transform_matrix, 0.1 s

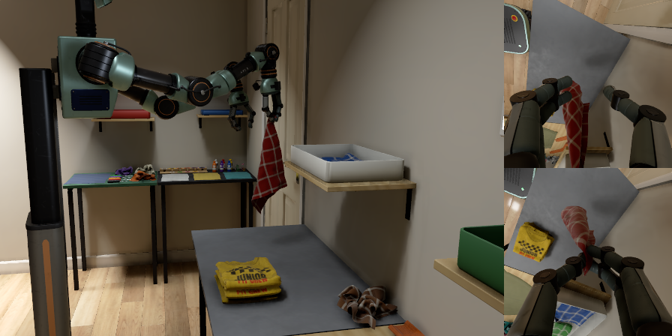R 694 -116 1300, 13 3 -99, 89 44 13, 0, tips 0 -6 146, 12 6 146, -12 4 147. L 672 122 1248, 17 -13 -98, 98 15 15, 42, tips 0 30 145, 12 -29 147, -12 -30 146. Base. Camera -29 -1640 1413, 38 91 -18, 92 -39 1
right matrix: -0.437 0.890 0.133 0.694 0.899 0.437 0.028 -0.116 -0.033 0.132 -0.991 1.300; gripper: 0.000; thumb: 0.000 -0.006 0.146; index: 0.012 0.006 0.146; middle: -0.012 0.004 0.147
left matrix: -0.123 0.977 0.174 0.672 0.981 0.146 -0.129 0.122 -0.151 0.154 -0.976 1.248; gripper: 0.042; thumb: 0.000 0.030 0.145; index: 0.012 -0.029 0.147; middle: -0.012 -0.030 0.146
base: 0.000 0.000 0.000

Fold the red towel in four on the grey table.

right matrix: -0.546 0.826 0.138 0.693 0.836 0.548 0.030 -0.112 -0.051 0.132 -0.990 1.300; thumb: 0.000 0.020 0.130; index: 0.012 -0.011 0.137; middle: -0.012 -0.018 0.136
left matrix: -0.149 0.972 0.180 0.671 0.968 0.180 -0.172 0.121 -0.200 0.149 -0.968 1.235; gripper: 0.031; thumb: 0.000 0.025 0.144; index: 0.012 -0.025 0.146; middle: -0.012 -0.027 0.146
